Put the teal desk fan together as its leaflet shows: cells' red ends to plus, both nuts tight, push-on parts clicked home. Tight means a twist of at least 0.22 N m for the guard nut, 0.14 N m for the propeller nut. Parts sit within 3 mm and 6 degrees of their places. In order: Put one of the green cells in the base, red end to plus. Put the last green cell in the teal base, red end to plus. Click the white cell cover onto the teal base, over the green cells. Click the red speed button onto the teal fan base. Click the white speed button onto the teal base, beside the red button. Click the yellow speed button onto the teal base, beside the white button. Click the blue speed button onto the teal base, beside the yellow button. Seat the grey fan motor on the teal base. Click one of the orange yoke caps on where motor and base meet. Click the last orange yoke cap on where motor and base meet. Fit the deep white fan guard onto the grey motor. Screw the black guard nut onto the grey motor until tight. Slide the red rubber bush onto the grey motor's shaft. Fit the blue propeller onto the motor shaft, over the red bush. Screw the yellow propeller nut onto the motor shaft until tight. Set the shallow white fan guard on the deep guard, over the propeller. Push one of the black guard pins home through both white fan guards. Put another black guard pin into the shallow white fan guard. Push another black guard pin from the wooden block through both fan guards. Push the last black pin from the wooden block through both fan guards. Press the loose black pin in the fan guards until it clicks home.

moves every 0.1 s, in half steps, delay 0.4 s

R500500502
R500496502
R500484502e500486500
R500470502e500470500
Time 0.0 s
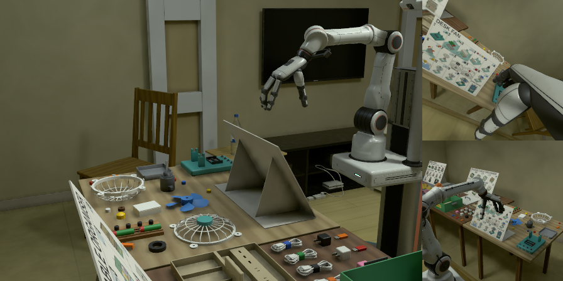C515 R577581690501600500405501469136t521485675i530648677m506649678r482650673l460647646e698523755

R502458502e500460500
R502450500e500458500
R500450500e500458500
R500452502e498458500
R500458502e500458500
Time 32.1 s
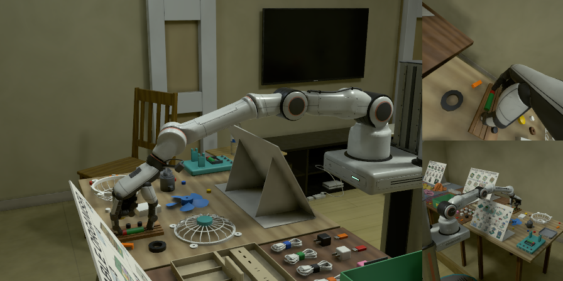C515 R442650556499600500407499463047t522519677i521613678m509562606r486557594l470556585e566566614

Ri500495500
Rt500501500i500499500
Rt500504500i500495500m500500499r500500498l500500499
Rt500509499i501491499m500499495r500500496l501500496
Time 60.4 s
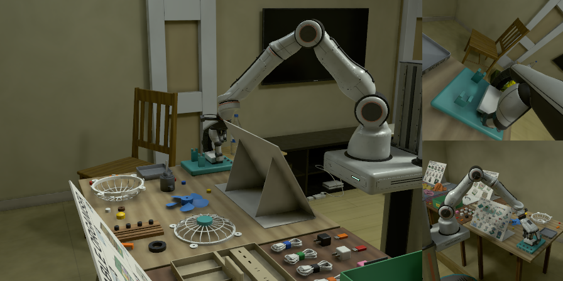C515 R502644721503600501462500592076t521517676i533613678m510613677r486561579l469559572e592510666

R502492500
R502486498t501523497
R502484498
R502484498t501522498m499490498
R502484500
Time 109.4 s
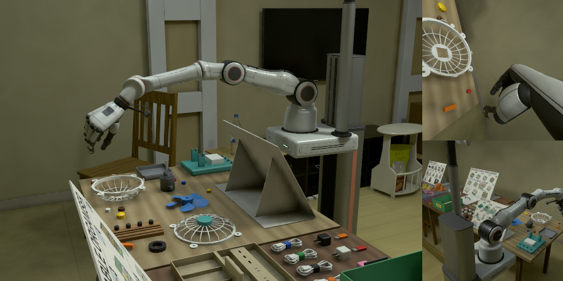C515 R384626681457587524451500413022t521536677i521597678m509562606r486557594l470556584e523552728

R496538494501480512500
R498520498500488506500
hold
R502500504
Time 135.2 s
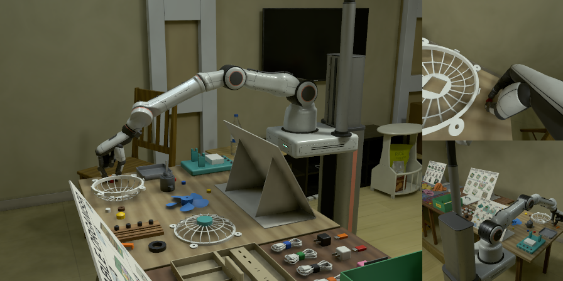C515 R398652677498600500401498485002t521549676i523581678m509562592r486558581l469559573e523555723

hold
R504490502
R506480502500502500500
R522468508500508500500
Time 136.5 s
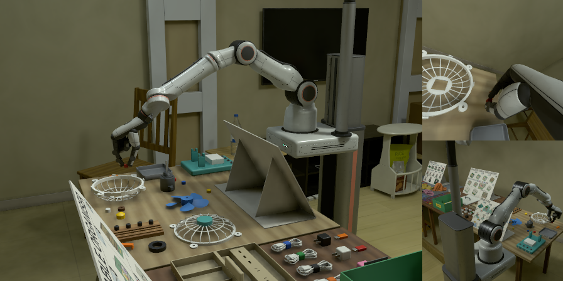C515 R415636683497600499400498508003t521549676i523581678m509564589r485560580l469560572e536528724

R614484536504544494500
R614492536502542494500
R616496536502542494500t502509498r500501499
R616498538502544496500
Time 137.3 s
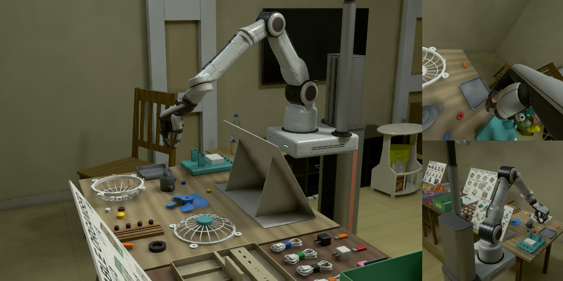C515 R462623697497600500423498564003t521549676i523581678m509564589r485560580l469560572e565502728

R616504536502544496500
R614510536502542494500
R610528536500540494500
R600546533500538496500
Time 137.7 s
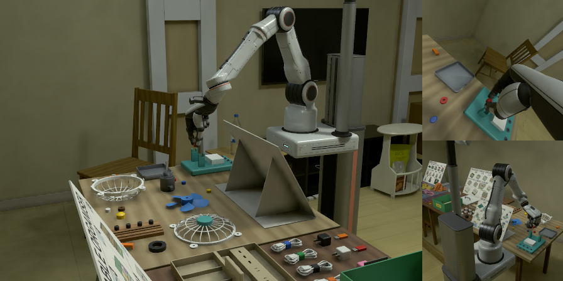C515 R487623705497600501448498585003t522549677i523581678m509564589r486561579l469560572e575496731

R574562525500530496500
R541570513500516496500
R520560507500508494500
R508540503
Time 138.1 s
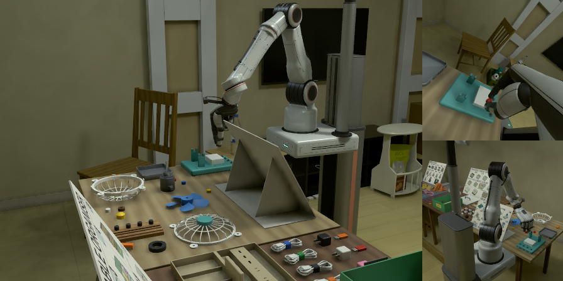C515 R514627713498600502480498598003t522549677i523581678m509564589r486561579l469560572e583494733

R502518502498500498500
hold
hold
hold
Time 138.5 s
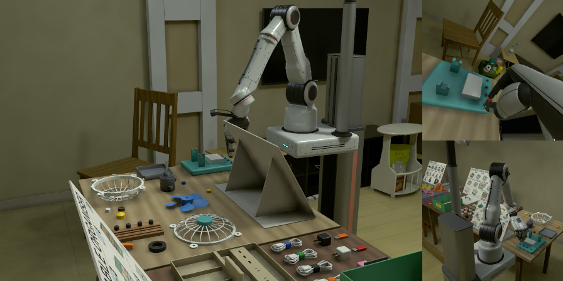C515 R522640716500600503492497600003t522549677i523581678m509564589r486561579l469560572e577497727

hold
hold
hold
hold
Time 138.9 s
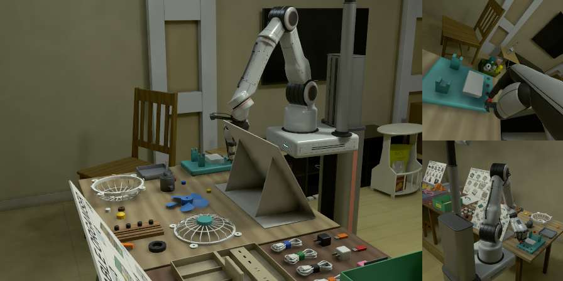C515 R522641716500600502491498600003t522549677i523581678m509564589r486561579l469560572e577497727

hold
R498500502
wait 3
R504504502
R506508502502500500500
R504506502
R502502502
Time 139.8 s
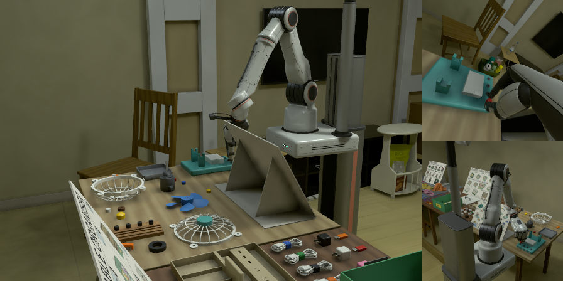C515 R522642716500600502491498600003t522549677i523581678m509564589r486561579l469560572e577497727

hold
hold
hold
R502500500
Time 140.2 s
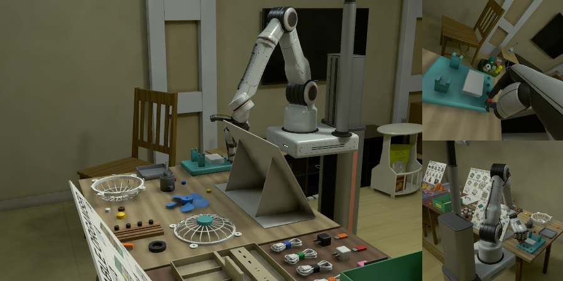C515 R522643716500600503491497600003t522549677i523581678m509564589r486561579l469560572e576498726

R504502500498500500500
R504504502
R502504502
R500504502
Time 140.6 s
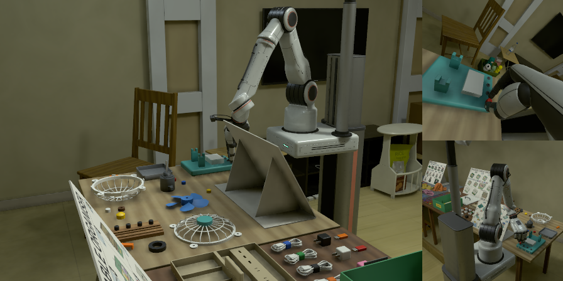C515 R522643716500600503491497600003t522549677i523581678m509564589r486561579l469560572e576498726

hold
hold
hold
hold
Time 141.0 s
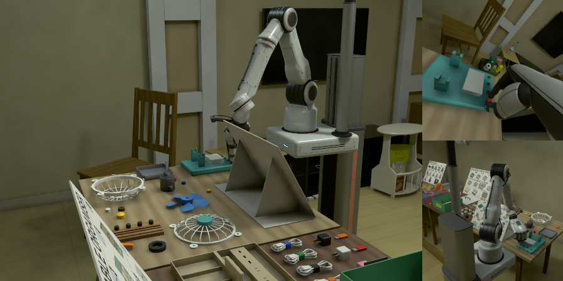C515 R523644716500600502491498600003t522549677i523581678m509564589r486561579l469560572e576498726

R502504502
R502506502
hold
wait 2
R502506502t502515495i502486495l500500501
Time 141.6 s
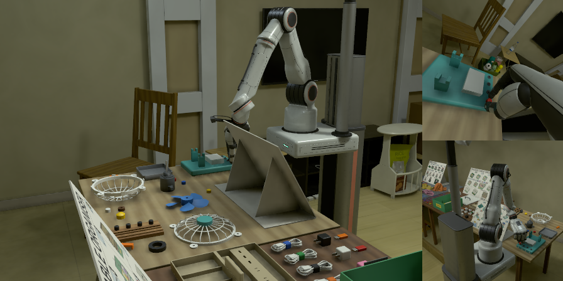C515 R523644716500600502491498600003t522548677i523581678m509564589r486561579l469560572e575498726

R502510502t501517494i502484494
R502512502i502483494
R502514502l501500500
R502514502
R502514502
hold
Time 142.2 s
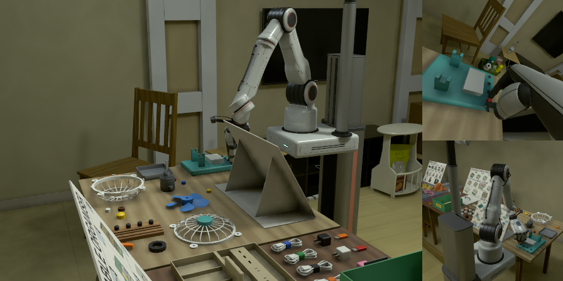C515 R523645716500600502492498600003t522549676i523581678m509564589r486561579l468560572e575498725

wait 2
R504508502
R504502502
R504498502
R504494502
hold
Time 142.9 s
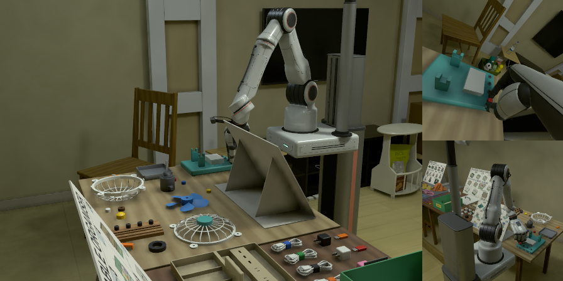C515 R522645716500600502492498600003t522549676i523581678m509564589r486561579l469560572e575498725

R502498502
Rt500512497i502489496
Rt500506499i501494498m500499502r500500502l501499502
Rt500504499i501495499m500498505r500499504l501498504
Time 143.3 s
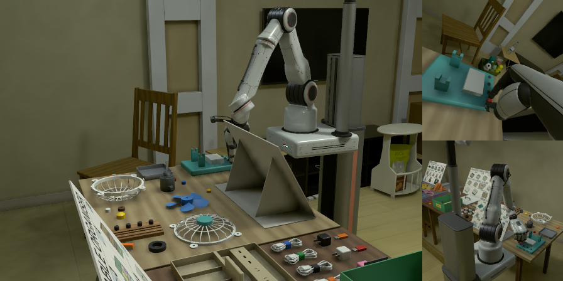C515 R523644716500600502491498600001t522550676i523580678m509564589r486561579l469560572e576498726

Rm500498506r500498505l501498505
Rt500504499i501496499m500500503r500499502l501499502
Rt500502500i500499500m500501498r500501498l500501499
Rt500499500i500501500m500500497r500501497l500501498
Rt500499500i500502500m500500497l500501498
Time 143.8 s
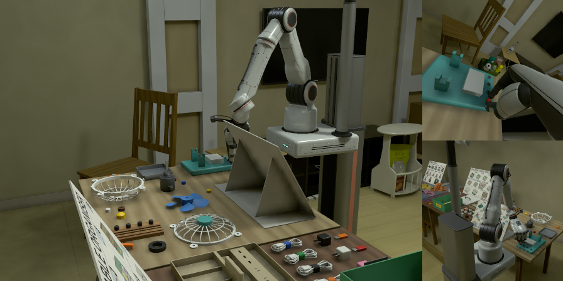C515 R523644716500600502491498600001t522549676i523580678m510562594r486560583l469558576e576498726

Rt500498500
Rt500498500i499503500
R502500502t500494500i499507500m500500502r500500501l500499501
Rt499487500i498515500m500497505r500500504l500499502
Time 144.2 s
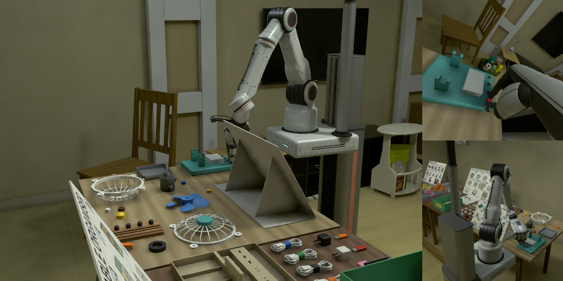C515 R523644716500600502491498600003t522548676i523582678m510563592r486560582l469558574e576498726

Rt499490500i498512500m499499510r500499506l502497505
Rt499495500i499507500r500499504l502497505
Rm499501506r500500503l502497505
Rm500500503r500500503l500500502
Rm500500503l500500503
